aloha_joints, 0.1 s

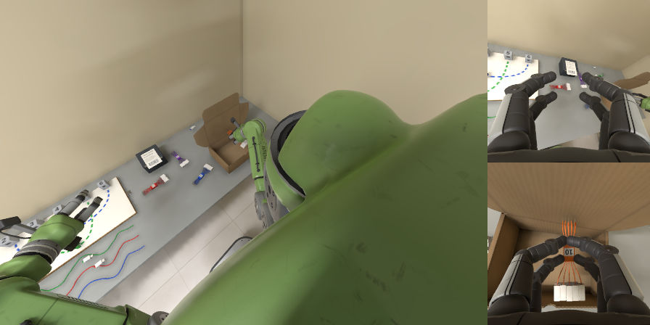R joints 39 -7 26 89 43 -84 69, 527 -469 137, 64 -14 -75, 3 -98 21, 0, tips 18 -8 142, 18 4 141, -18 15 146, -18 -15 146. L joints 15 -19 38 118 72 -106 123, 530 158 355, 75 -44 -49, -24 -88 41, 38, tips 18 27 147, 18 -27 146, -18 -27 146, -18 26 147. Torso joints 795. Base. Head -47 58. Camera 79 -52 827, 36 -39 -85, -73 -68 0
[0.267, -0.324, 0.669, 2.065, 1.255, -1.845, 2.148, 0.30, 0.018, 0.027, 0.147, 0.018, -0.027, 0.146, -0.018, -0.027, 0.146, -0.018, 0.026, 0.147, 0.689, -0.127, 0.460, 1.553, 0.743, -1.471, 1.202, 0.00, 0.018, -0.008, 0.142, 0.018, 0.004, 0.141, -0.018, 0.015, 0.146, -0.018, -0.015, 0.146, 0.795, 0.000, 0.000, 0.000, -0.824, 1.012]

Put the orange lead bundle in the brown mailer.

[0.267, -0.324, 0.669, 2.066, 1.255, -1.845, 2.148, 0.30, 0.018, 0.027, 0.147, 0.018, -0.027, 0.147, -0.018, -0.027, 0.147, -0.018, 0.027, 0.147, 0.705, -0.088, 0.447, 1.512, 0.675, -1.412, 1.236, 0.11, 0.018, -0.016, 0.145, 0.018, 0.014, 0.146, -0.018, 0.011, 0.145, -0.018, -0.011, 0.145, 0.795, 0.000, 0.000, 0.000, -0.824, 1.012]
